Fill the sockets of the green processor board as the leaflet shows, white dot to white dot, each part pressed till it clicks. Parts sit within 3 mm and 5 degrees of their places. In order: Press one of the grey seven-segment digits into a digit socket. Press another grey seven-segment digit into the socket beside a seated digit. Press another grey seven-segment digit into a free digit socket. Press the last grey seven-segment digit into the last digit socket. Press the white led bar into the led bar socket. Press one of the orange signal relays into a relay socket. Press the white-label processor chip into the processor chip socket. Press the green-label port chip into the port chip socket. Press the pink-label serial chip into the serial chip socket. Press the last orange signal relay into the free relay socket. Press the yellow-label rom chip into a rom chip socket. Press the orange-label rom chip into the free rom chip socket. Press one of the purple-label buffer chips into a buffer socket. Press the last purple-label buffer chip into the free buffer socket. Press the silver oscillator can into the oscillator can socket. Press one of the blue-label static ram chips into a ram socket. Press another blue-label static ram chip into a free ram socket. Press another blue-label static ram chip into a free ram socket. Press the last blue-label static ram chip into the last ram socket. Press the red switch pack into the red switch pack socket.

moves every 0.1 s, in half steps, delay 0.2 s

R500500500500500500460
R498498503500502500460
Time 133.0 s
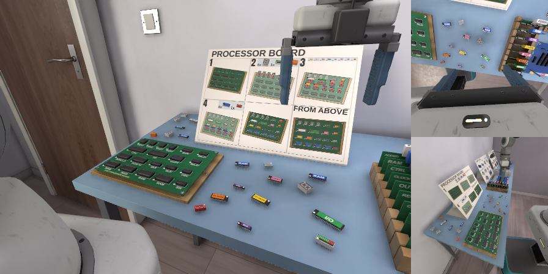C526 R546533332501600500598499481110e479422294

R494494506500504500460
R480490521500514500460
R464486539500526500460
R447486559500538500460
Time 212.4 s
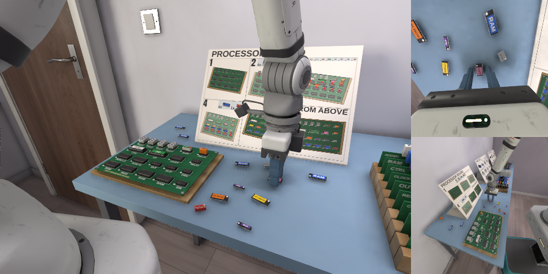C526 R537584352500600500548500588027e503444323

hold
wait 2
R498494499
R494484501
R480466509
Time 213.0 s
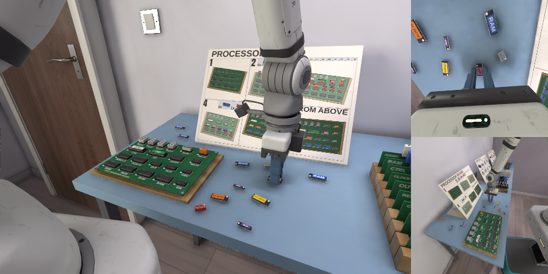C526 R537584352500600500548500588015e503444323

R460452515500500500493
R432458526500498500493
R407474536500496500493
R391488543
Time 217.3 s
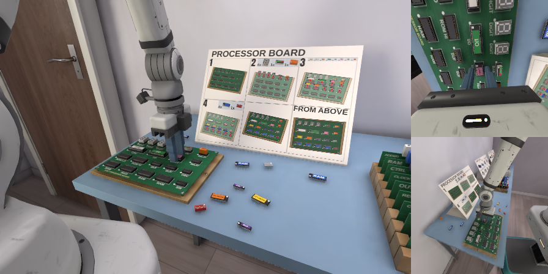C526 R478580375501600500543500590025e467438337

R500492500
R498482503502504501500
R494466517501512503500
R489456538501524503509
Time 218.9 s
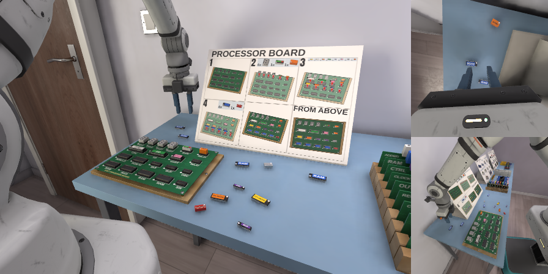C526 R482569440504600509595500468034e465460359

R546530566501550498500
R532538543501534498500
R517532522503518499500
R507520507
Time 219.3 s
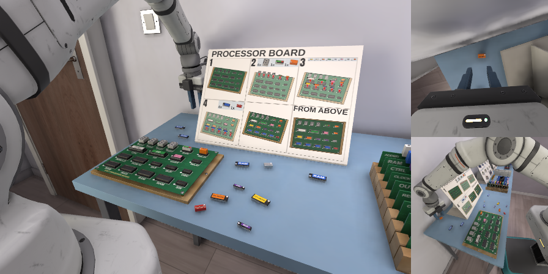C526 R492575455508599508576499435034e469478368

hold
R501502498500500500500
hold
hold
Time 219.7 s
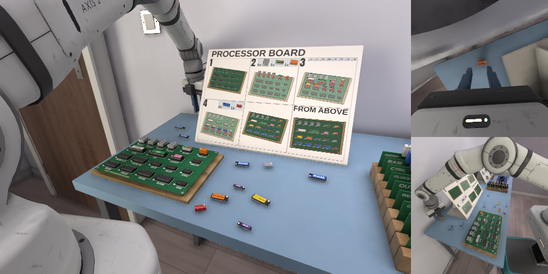C526 R493578456508599508574500433034e470480369

hold
R502502501500498500500
R506504501500496500500
R511510502500494500500
R515516502500492500500
R512518503500494500500
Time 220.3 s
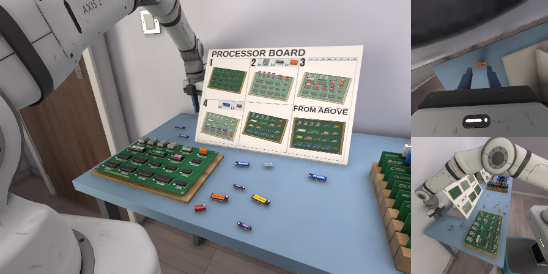C526 R494578456508599508575500434034e470481369

R508516503500496500500
R503512502
R502510501
hold
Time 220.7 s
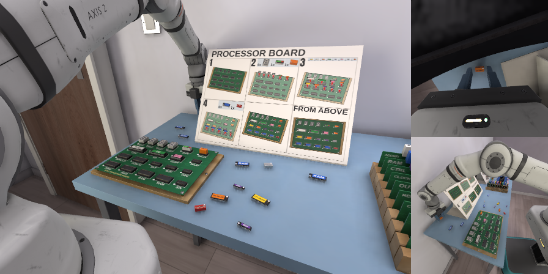C526 R496582457507599509578500437034e472485370

hold
R498498499500500500467
hold
hold
hold
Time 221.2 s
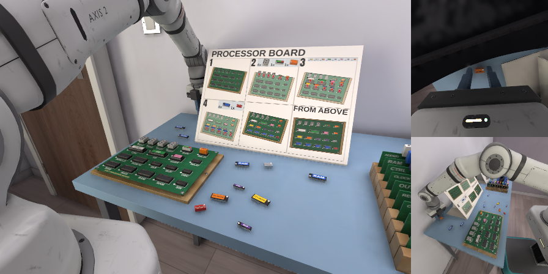C526 R496583457507599508578499437034e472485370

hold
hold
hold
R500492500
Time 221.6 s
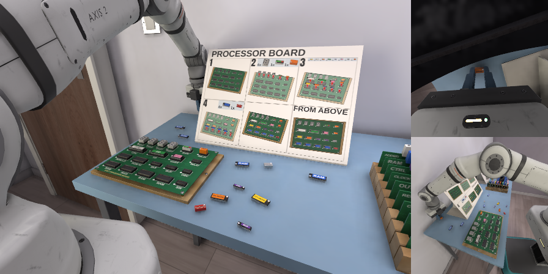C526 R496583457507599508578499437019e472485370

R500484500
R495474497
R489470495
R479468492
R476472490
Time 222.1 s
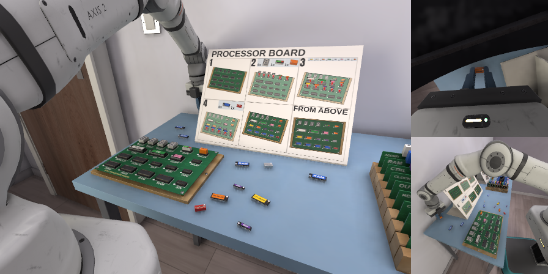C526 R495579457507599509578500437019e471481369

R482482491
R491494492
R492504486
R488510481
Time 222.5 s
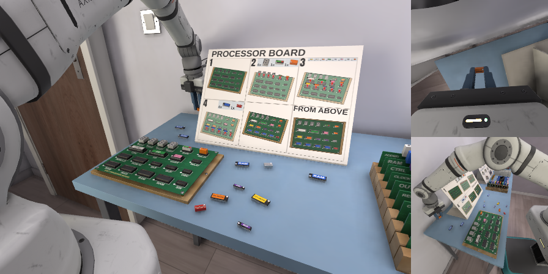C526 R491574455508599508578499437019e469477368

R489524479
R492536483
R495532490
R498520496
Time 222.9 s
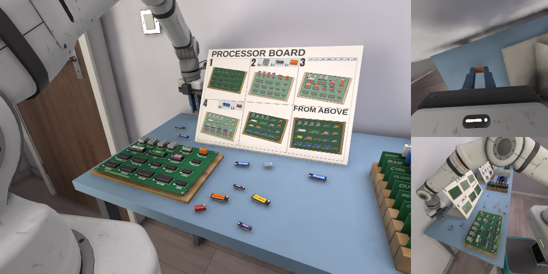C526 R489577452507599509578500437019e468475367

hold
hold
R500500500
hold
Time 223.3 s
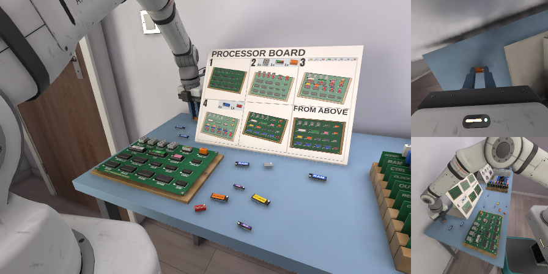C526 R489582450507599508578500437019e468476368

hold
R500502500
R500504500500500500514
hold
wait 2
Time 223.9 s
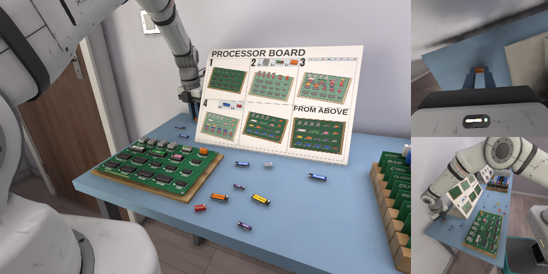C526 R489583450507599508578499437025e468477368

hold
R498494499
R498488499500502500500
R500480500500512500500
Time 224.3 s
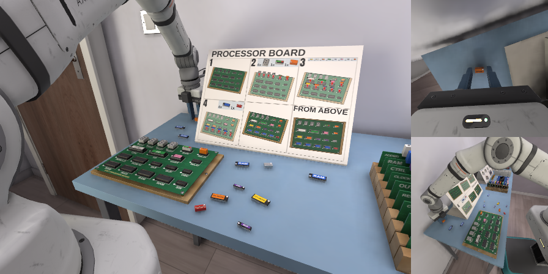C526 R489582450507599508578499437033e468476368

R500476500499524502490
R500480500496542502500
R500488500496560502500
R500496500497570505500
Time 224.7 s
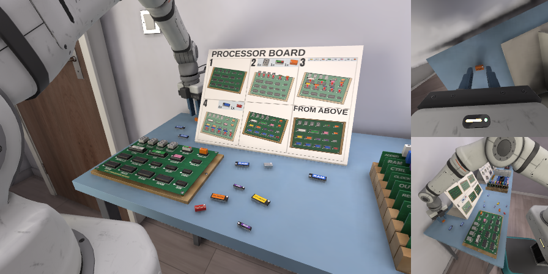C526 R489579450508599507569500428026e468475367

R500498500499576506500
R500500500499578506500
R499500502500578507500
R499500502501578506500
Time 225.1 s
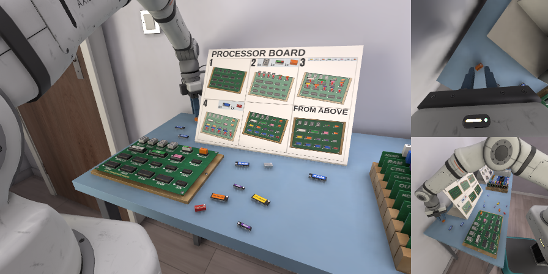C526 R489578450506600501523500403023e468477368

R500500500501578506500
R500500500502572504500
R500498500502564501500
R500498500500548500500
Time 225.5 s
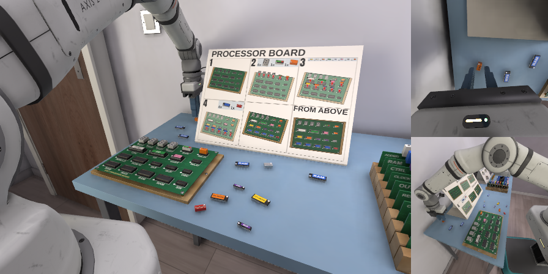C526 R488578451501600500460500408023e470479369

R500498500500530500500
R500500500500516500500
hold
hold
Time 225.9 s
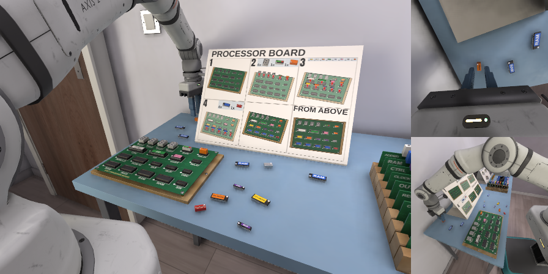C526 R488578451501600500439501421023e470480369

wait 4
R503500499
R506500499
R507500500500502500500
R507498500500504500500
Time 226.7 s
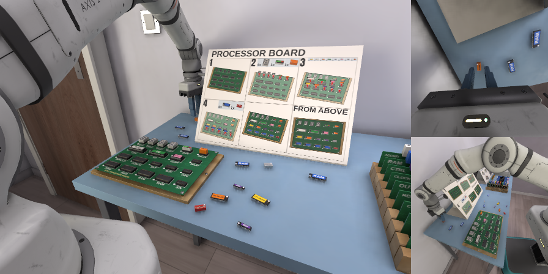C526 R489578451501600500438501422023e470480369

R506500501
hold
R501500498
hold
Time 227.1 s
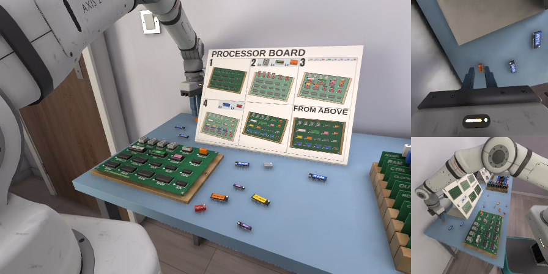C526 R490578451501600500436501423023e470480369

hold
hold
hold
R497506501
R496514500500498500500
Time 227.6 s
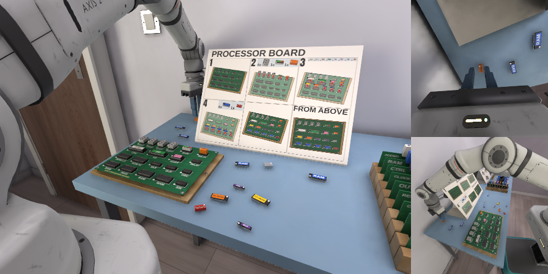C526 R490578451501600500436501423023e471480369

R494520499
R494522499500498500500
R496518500
R499512502
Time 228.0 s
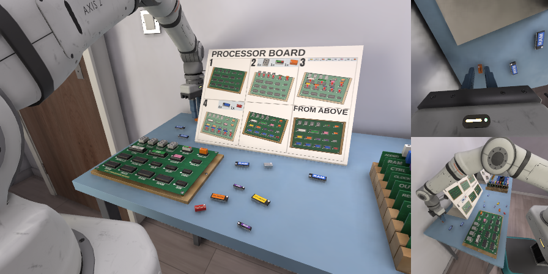C526 R489581451501600500437500422023e470482370

hold
R501500498500500500477
hold
hold
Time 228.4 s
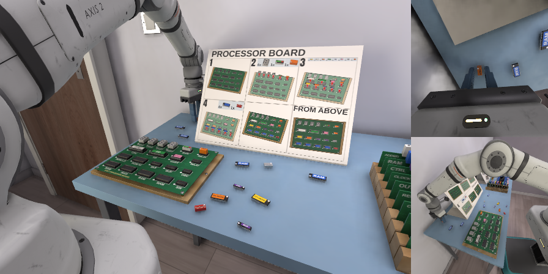C526 R489583451501600500438500422023e470483370

hold
hold
hold
R500498500
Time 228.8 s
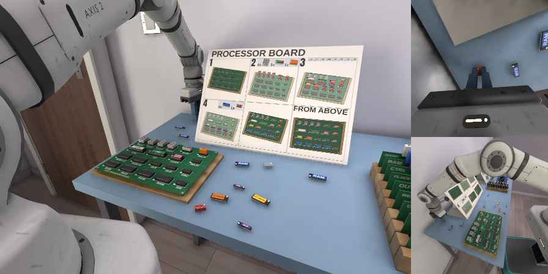C526 R489583451501600500438500422009e470483370

R500492500
R498482499500496500500
R493464489500486500500
R489448477500474500500
R483448459500452500500
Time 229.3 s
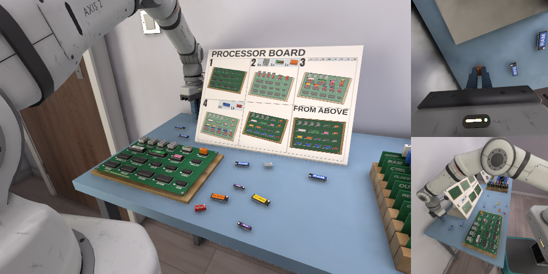C526 R488579450501600500441500419009e470480369

R476460443499434502500
R473478434499422502500
R473490429499418502500
R474498428498416499500
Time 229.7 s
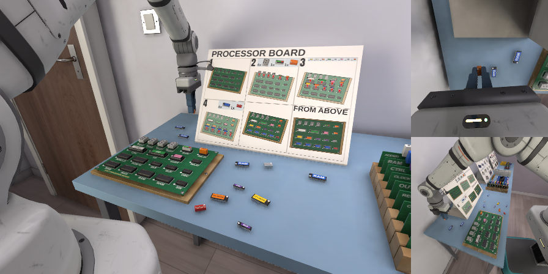C526 R484571439501600500482501402009e467464361

R477498427498414499500
R479498424499414502500
R484498424499414502500
R486500423498414499500
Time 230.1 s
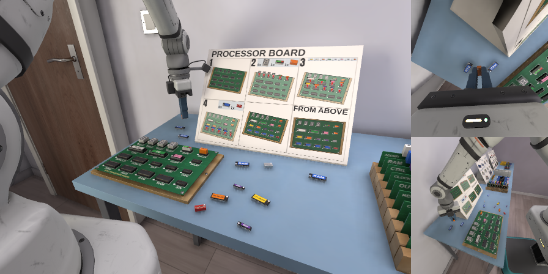C526 R479571423501600500544500410009e464452353

R489500423498414499500
R494498423497416501500
R501498423499416502500
R505500423499414502500
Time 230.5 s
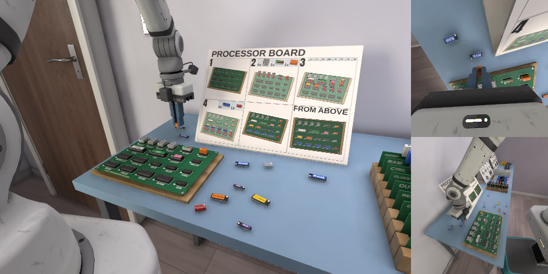C526 R476571406501600500589499454009e463444345

R510500424498414499500
R519500424498414499500
R526498427497414501500
R535498432499414502500
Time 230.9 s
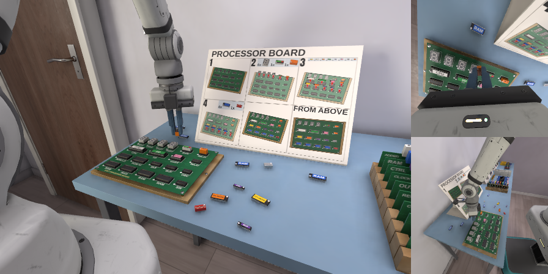C526 R478571392501600500600499509009e464439339

R540500435500416500500
R542504439500418500500
R542508448498424499500
R533518462498440499500
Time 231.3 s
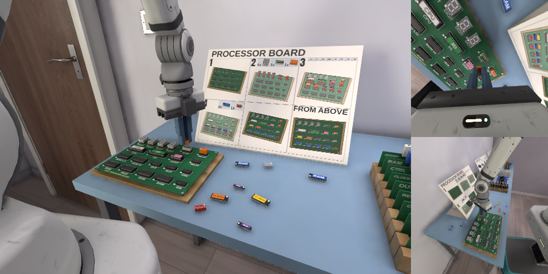C526 R486571376500600500570499571009e469433330

R524526473498460499500
R513522487500478500500
R505512496
R501506498
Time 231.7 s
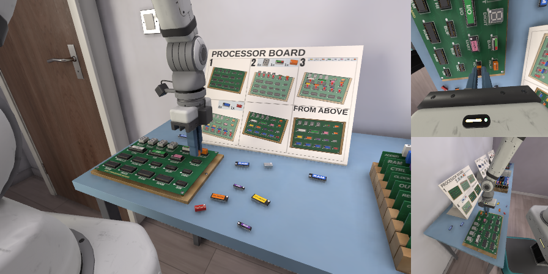C526 R492575369501600500544500590009e474435330

hold
R500500500
hold
hold
hold
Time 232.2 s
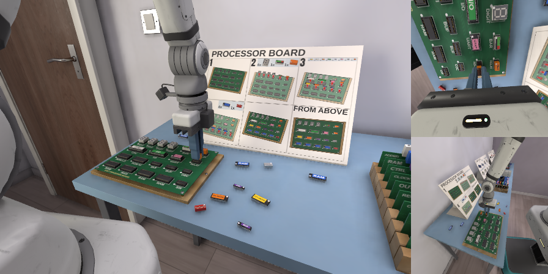C526 R492576369501600500543500590009e474435331

hold
R497502501
R496504502
R496506502
R497506501
R497504501
R497504501
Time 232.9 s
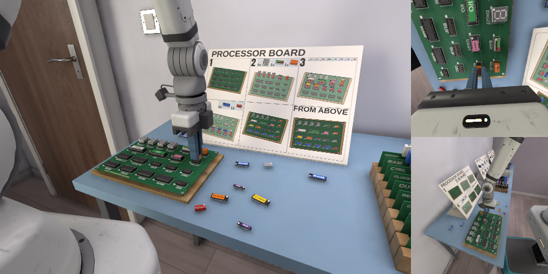C526 R491577370501600500543500590009e474436332

R500504500
R503504499
hold
R500502500
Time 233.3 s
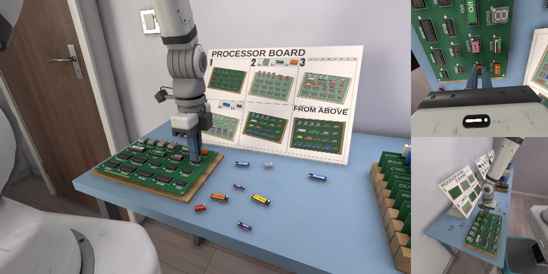C526 R491578370501600500543500590009e474436332

hold
hold
R500510500
R500518500
R500526500
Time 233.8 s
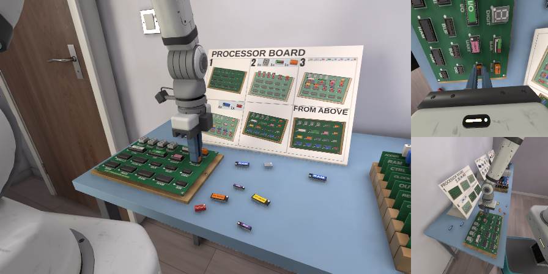C526 R491578370501600500543500590009e474437333

R500532500
R500534500
hold
hold
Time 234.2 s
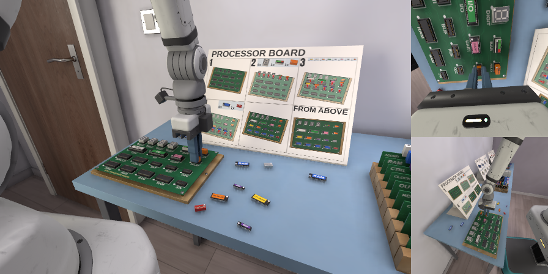C526 R491579370501600501543499590009e475437333

R501516498
R501504498498500499511
R501500498
hold
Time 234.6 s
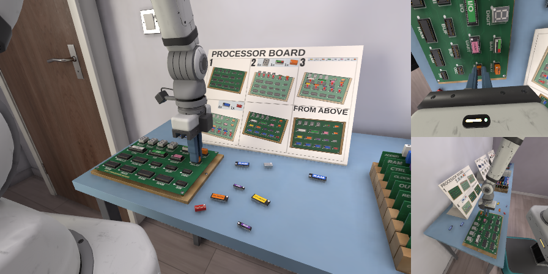C526 R491579370500600500543499590009e475437333

hold
R499498502
R500494500
R500486500
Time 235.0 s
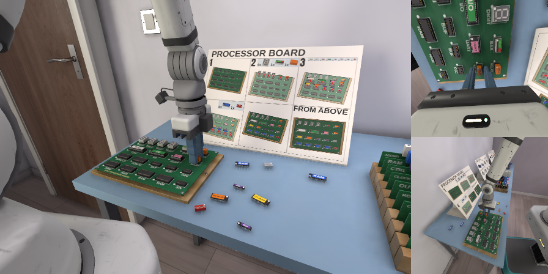C526 R491579370501600500543500590020e474437333

R502478497
R508472491500502500509
R524478477500506500500
R540488461500510500500
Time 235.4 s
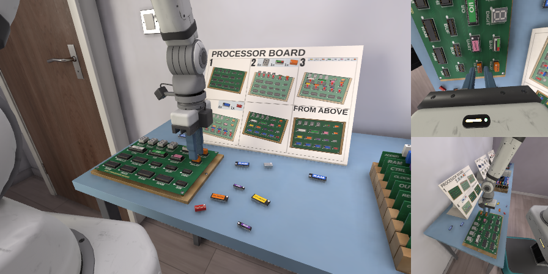C526 R492575369501600500543500590020e473435331

R558496440499514502500
R572500425500516500500
R581500418500518500500
R582502417500520500500
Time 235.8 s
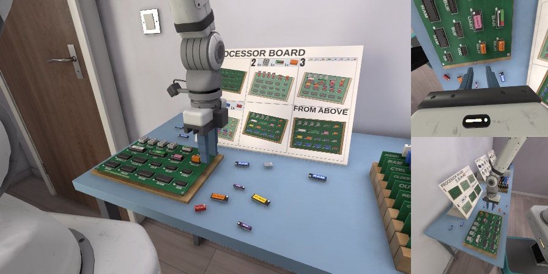C526 R502573359500600500551500586029e477432324

R579506422498518499500
R569510430498516499500
R551518447498512499500
R535522465498508499500
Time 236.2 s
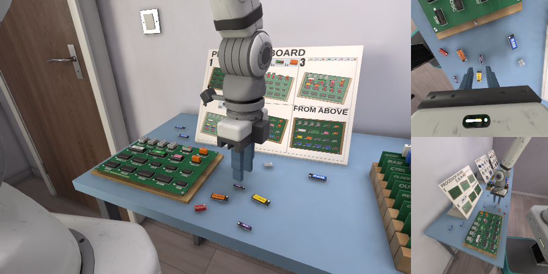C526 R519574342500600500562500578029e487432315

R518518483498504499500
R506510494
R502504501
hold
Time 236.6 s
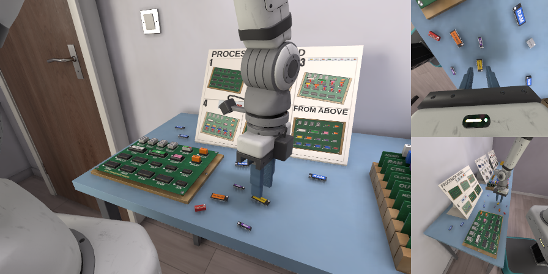C526 R525578336500600499566500575029e495434313

R500500500
hold
hold
hold
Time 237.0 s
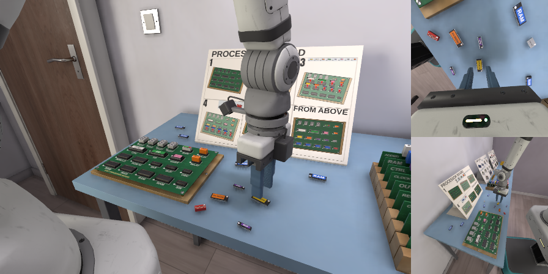C526 R525578336501600499566500575029e495434313

R500510500
R500518500
R500522500
R498522499
R498520499
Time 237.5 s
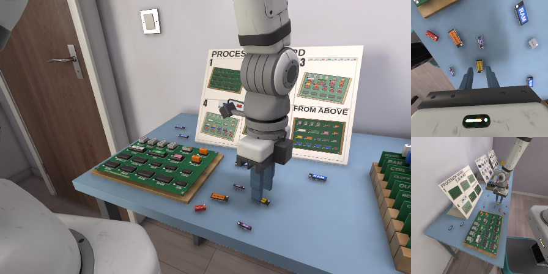C526 R525580336501600499566500575029e497436315

R500514500
hold
R500502500500500500483
hold
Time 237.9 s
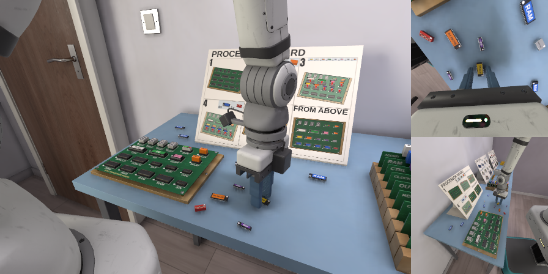C526 R525584336501600499566500575029e499438317

R500500500
hold
hold
hold
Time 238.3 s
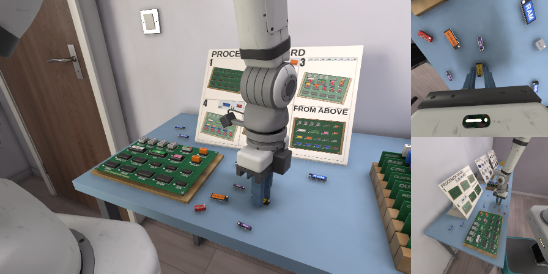C526 R525584336501600499566500575015e499439317

R500498500
R500492500
R497484501500502500500
R487468506500512500500
R473456514501526498490
